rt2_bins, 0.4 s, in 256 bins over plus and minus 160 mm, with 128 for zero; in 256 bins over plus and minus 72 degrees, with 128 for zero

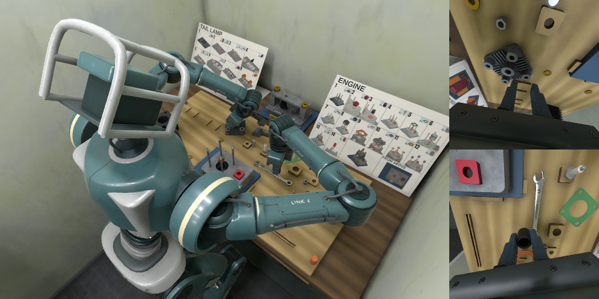R 405 -170 119, 0 -1 -100, 97 26 0, 24. L 502 120 86, 0 50 -87, -100 0 0, 25. Base. Camera -129 -464 947, 45 46 -77, 66 -75 -7

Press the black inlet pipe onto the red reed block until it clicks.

0 74 189 143 128 128 108 255 128 128 128 128 128 128 196 128 128 128
